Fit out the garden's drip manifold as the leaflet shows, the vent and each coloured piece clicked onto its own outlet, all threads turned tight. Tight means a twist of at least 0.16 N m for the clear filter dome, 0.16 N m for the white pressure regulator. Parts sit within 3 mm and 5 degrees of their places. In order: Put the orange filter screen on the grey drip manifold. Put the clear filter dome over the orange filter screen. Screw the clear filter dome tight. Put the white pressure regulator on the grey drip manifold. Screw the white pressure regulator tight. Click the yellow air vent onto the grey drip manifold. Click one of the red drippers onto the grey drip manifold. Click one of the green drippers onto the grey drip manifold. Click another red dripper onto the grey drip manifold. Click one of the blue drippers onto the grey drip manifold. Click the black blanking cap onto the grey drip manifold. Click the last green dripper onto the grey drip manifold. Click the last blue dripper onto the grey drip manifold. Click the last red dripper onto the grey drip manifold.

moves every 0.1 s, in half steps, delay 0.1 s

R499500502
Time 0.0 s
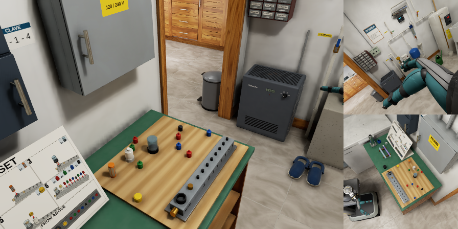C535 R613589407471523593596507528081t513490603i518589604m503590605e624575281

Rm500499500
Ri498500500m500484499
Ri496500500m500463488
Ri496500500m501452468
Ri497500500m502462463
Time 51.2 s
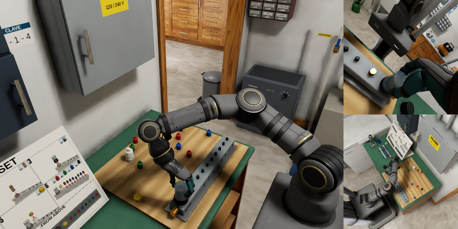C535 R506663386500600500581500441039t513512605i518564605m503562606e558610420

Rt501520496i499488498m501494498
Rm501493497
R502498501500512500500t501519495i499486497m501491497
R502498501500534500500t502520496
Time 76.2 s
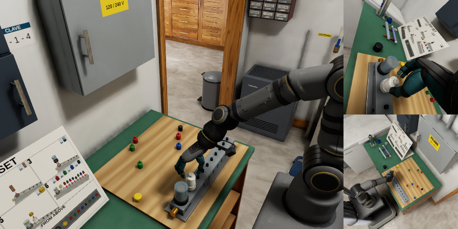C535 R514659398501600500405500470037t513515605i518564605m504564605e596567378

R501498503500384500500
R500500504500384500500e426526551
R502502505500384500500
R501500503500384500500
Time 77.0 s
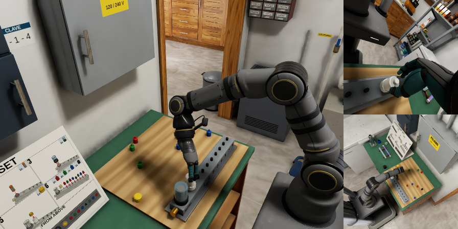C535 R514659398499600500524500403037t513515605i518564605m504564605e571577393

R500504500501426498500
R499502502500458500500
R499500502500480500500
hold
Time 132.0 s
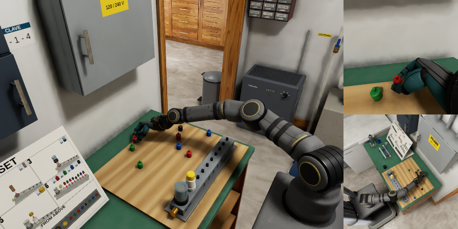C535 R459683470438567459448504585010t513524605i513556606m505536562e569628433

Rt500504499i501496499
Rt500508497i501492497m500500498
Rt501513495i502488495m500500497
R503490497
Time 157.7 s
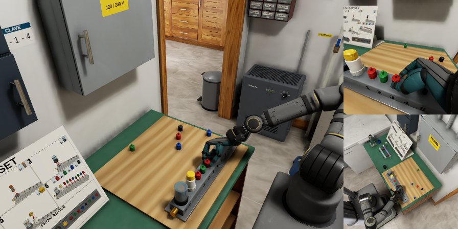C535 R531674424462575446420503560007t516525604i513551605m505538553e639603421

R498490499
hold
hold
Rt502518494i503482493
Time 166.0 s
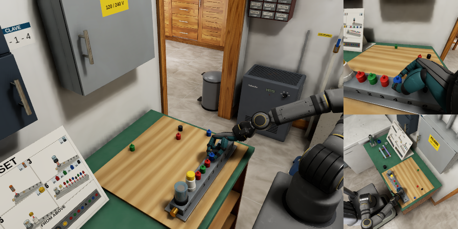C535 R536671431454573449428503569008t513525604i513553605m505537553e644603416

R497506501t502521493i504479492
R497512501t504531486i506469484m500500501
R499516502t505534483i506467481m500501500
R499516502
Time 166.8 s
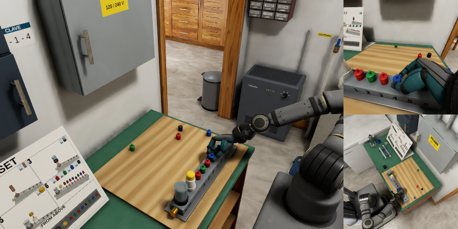C535 R536674431454573449428503570006t516526604i514551605m505538553e644605418

R498506499
R498498499
R498490499
R498486499
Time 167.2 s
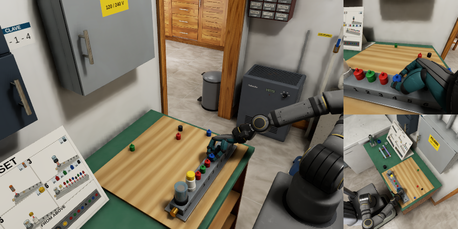C535 R536674431454573449428503569006t516526604i513551605m505538553e644605418

R500488500
hold
hold
Rt503526489i505474488
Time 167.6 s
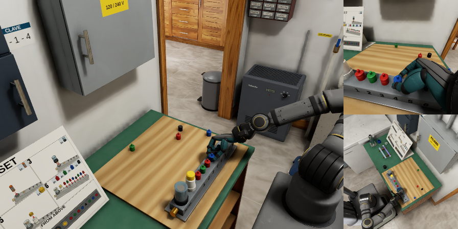C535 R536673431455573449428504570006t514526604i513552605m506538553e644603417

Rt501509497i501490497
R499494502t500499500i500501500
Rt500499500
Rt501499500i500501500
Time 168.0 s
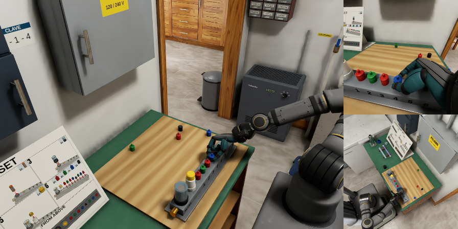C535 R536673431454573449428504570008t513525604i513553606m506538553e644603417

Rt501499500i500502500
Rt501495500i500505500m500500501
Rt500492499i500508499m500501503
Rt500494500i500505500m500500504
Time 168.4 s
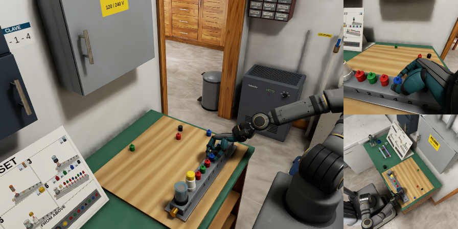C535 R536672431454573449428503570014t513521605i513557606m506538553e644603417

Rt499497500i500503500m500500505
R500498500m500500504
R499482502t500501500m500499504
R497462507t500501500m500499503
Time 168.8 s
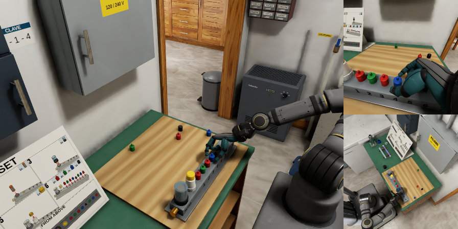C535 R536672431454573449428503569021t513516605i513561606m506538559e644603417

R492444525500502500500m500499503
R486438546
R477456575499504502500
R471482596499504502500
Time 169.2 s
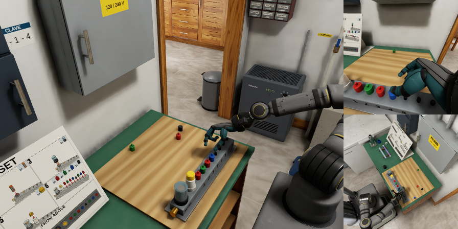C535 R535662436454573450429504570019t513517604i513561606m506537562e644601415

R468506610497506501500
R467516612497506501500
R468518610499508502500
R468518610e452550552
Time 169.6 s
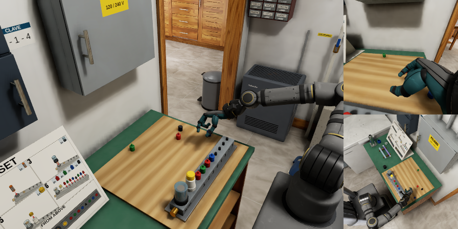C535 R529663456452572450431504572019t513517604i513561606m506537562e638607424

R468518610499508502500e449552549
R467520612499508502500e441554546
R467520612500508500500e433548540
R468520610502506501500
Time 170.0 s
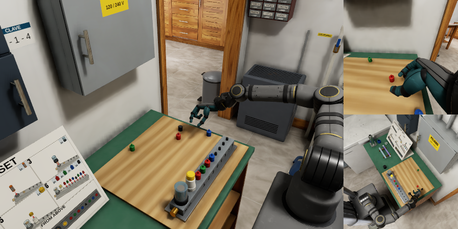C535 R523666477449571451434504575019t513517604i513561606m506537562e628617434

R469522600502506501500
R475526587502506501500
R484534558
R490536531500504500500
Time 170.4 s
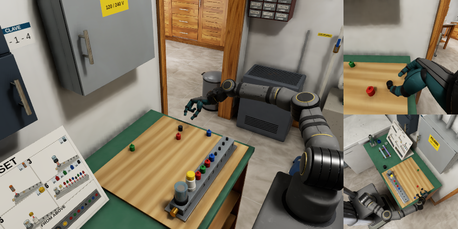C535 R518670495447571453436504577019t513517604i513561606m506537562e614626440

R496526509
R499510504
hold
hold
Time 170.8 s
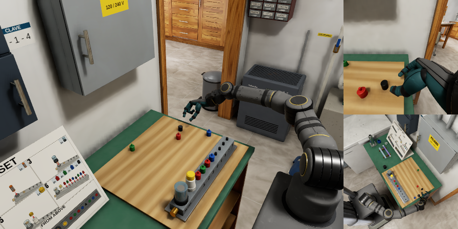C535 R517674497447571453437504578019t513517604i513561606m506537562e609630441

hold
R489506489
R479512481
R470518473
R468522472
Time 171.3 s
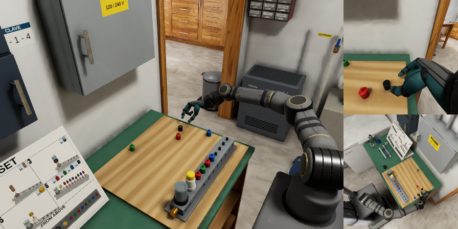C535 R514676495447571453437504578019t513517604i513561606m506537562e609630441

R471524476
R479524483
R487522489
R490520492
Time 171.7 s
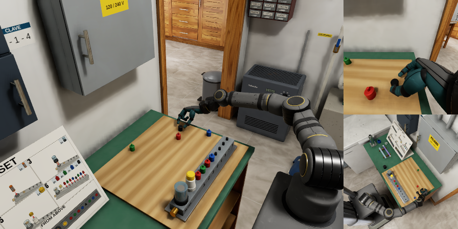C535 R510680491447571453437504578019t513517604i513561606m506537562e608630441

R493514495
hold
hold
hold
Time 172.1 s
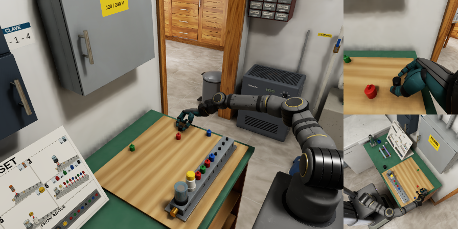C535 R509683491447571453437504578019t513517604i513561606m506537562e607632441

Rt500503500i500496500
Rt500505500i500494500
hold
Rt500505500i500494500
Rt499504500i500494500
Rt500504500i501494500
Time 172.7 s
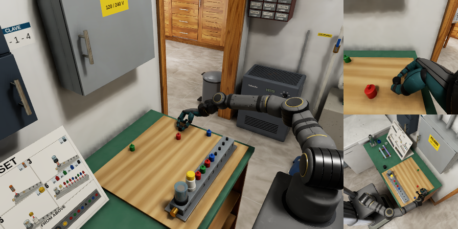C535 R509683490447571453437504578012t513522604i513556606m506537562e607632441

Rt500501499i500497499
Rt501506498i501493497m500500499
Rt501511497i502489496m500500497
Rt501513496i502488496
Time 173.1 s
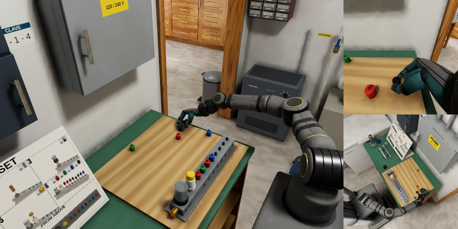C535 R509683491447571453437504578010t513523604i513553605m506537562e607632441

R499496497i502489497m500500497
R501482496m500500497
R506466490t501511497
R521458469m500500497
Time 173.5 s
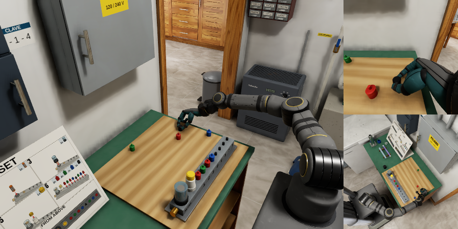C535 R509682490447571453437504578008t513524604i513553605m506537558e608631441

R535458445e566454485
R549466425
R556472412i501488496m500500498
R559478405
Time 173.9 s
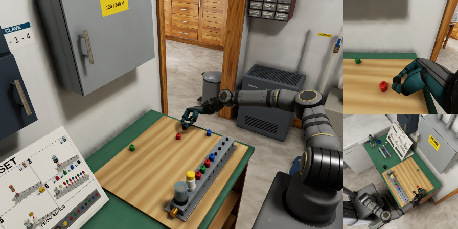C535 R514674482446571454437503578008t513524604i513553605m506537556e618623438

R559478405
R559478405m500501498
R559478405500500500500
R559478405
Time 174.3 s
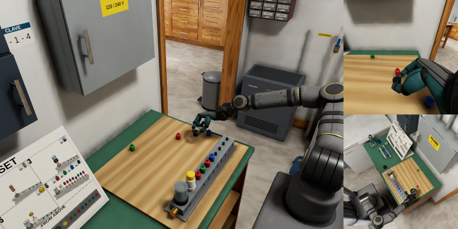C535 R525670464446571454438503578008t513524604i513552605m506537554e632612430

R556478406
R553480414
R547484424
R533496444
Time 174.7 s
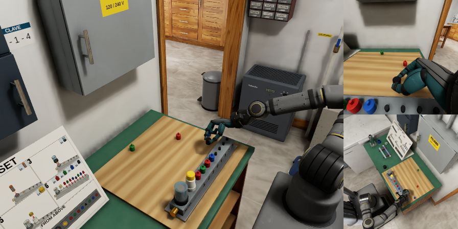C535 R536666447446571455438503579009t513524604i513552605m506538553e644603417

R520508465
R508510486
hold
hold
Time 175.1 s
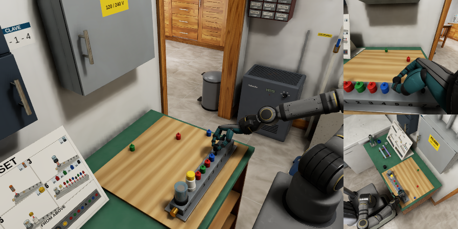C535 R541667438446571455438503578009t513524604i513552605m506538553e648602410

R498500499498500499500
hold
hold
R499506502
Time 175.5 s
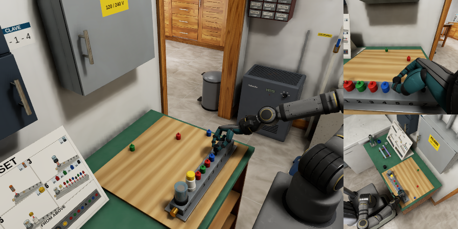C535 R541667438446571454438504578009t513524604i513552605m506538553e648602410

R501514503
R501518503
R501516503
R499514502
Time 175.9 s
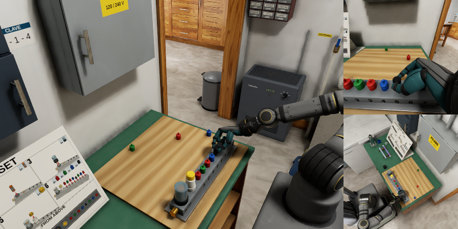C535 R541669438446571454438504578009t513524604i513552605m506538553e648603411

R497514501
R498510499
hold
hold
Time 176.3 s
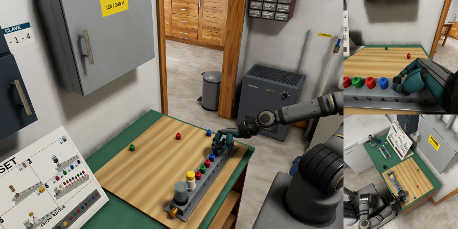C535 R541671438446571454438504578009t513524604i513552605m506538553e648604412

R499500502
hold
Rt501514496i503484494
R500506500t503525490i505475488m500499501
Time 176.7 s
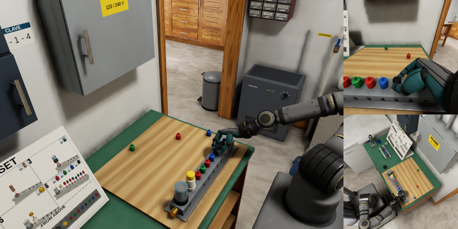C535 R541671438446571454438504578009t513524604i513552605m506538553e648604412

R500512500t504532485i507468482
R498516499t504533484
R497516501i507468482
R500520500m500501499
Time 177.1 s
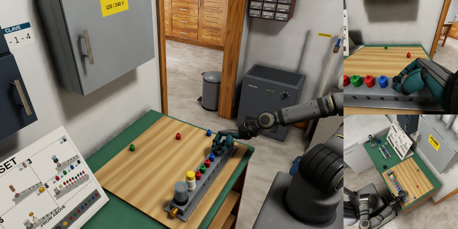C535 R541673439446571454438503578007t515525604i513552605m506537553e648605413

R500522500
R498520499
R497516501
R498506499
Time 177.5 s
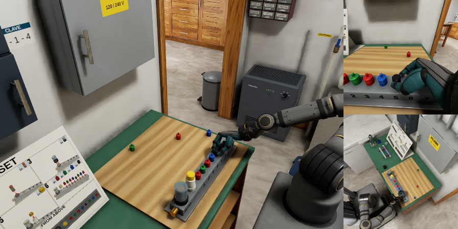C535 R541675439446570454438503578007t517526604i514551605m506538553e648606414

R498496499
R498488499
R498484499
R499486502
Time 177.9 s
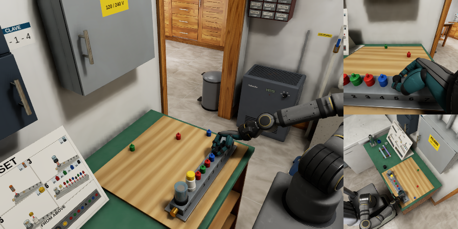C535 R541674438446571454438504578007t514526604i513551605m506538552e648605413

hold
hold
Rt504525490i505474488
R501492503t502509497i502491497
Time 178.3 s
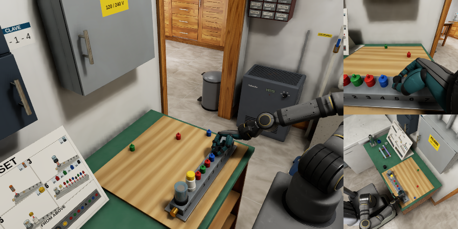C535 R541673438447571454438504578007t513526604i513552605m506538552e647604413

Rt500499500i500501500
Rt500499500i500501500
Rt501499500i500501500
Rt501499500i500502500
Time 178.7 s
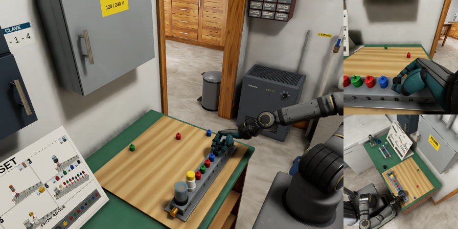C535 R541672438446571454438504578011t512523604i513554606m506538552e648604413

Rt501495500i500505500m500500501
Rt500493500i500507500m500497503
Rt500495500m500498506
Rm500499507
R497494501m499501506
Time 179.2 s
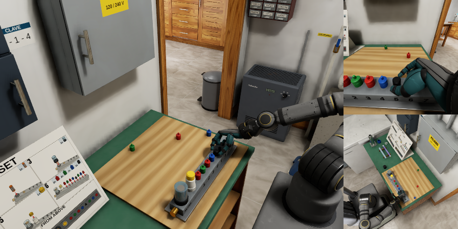C535 R541672439446571454438504578018t513517604i513560606m506536555e648604413

R497476501m499501504
R490452503t500501501e501484486
R473430509500502500500i500499500e488472491
R446426517t500501500m500500501e464460510
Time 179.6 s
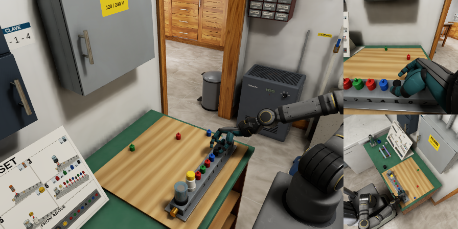C535 R541668439446571454438504578020t513517604i513562606m505537561e648603411

R416450529499504502500
R392482535499506502500
R381510539499508502500
R381526539499508502500
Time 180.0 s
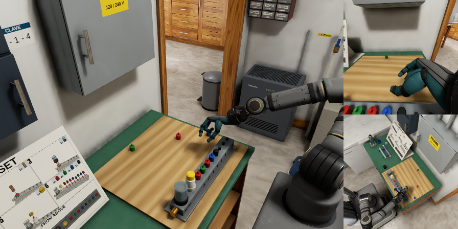C535 R527658443445570455439504580019t513518604i513561606m505537562e637595417

R381532539501508503500
R383534540501508503500
R383532540501508503500
R383534540499508502500
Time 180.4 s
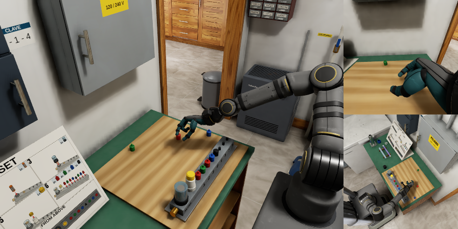C535 R505663451443569456443504582019t513518604i513561606m505537562e614595428

R383534540500508500500
R383534540502508501500
R390532539502508501500
R403532533501508503500
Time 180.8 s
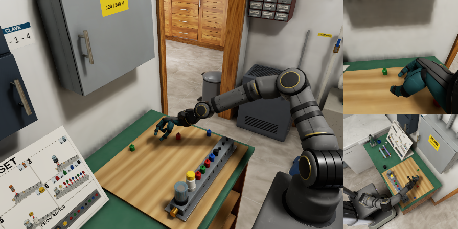C535 R483669458440569458446504584019t513518604i513561606m505537562e592601433

R425524526
R448518518500506500500
R474510511
hold
